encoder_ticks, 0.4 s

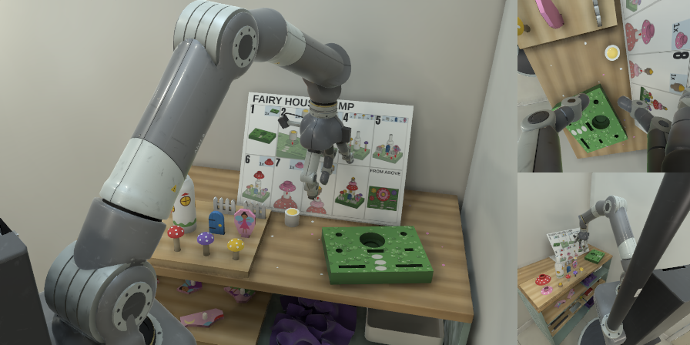R joints -12 38 3 81 -22 73 -25, 673 156 150, 0 0 -100, 94 35 0, 45, tips 0 -35 176, 30 122 159, 0 33 178, -30 122 159. Torso joints 771. Camera -173 -591 828, 57 65 -50, 75 -66 0
1907,2476,2080,2967,1797,2873,1762,45,0,-35,176,30,122,159,0,33,178,-30,122,159,771

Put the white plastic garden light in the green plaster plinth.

1810,2500,1997,2957,1861,2859,2171,46,0,-36,176,30,125,156,0,33,178,-30,125,156,771
